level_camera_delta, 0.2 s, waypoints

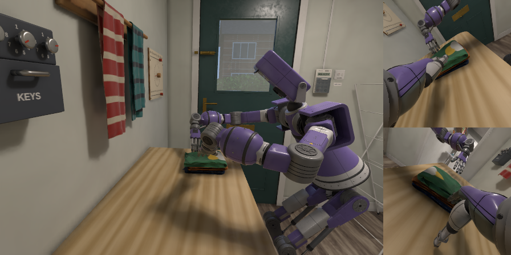R 41 403 1178, 0 98 -21, -2 -21 -98, 96, tips 15 -12 123, 21 106 124, 4 107 125, -13 107 122. L 82 364 822, 0 100 7, 11 7 -99, 30, tips 55 -104 75, 27 -143 97, 4 -154 102, -18 -145 97. Base. Camera 449, 0 21 98, 100 -2 0

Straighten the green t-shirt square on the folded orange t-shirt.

R500499501t500500500i500500500m500499500 L489513494500502500499t500500501i500500500m500501501r499500501
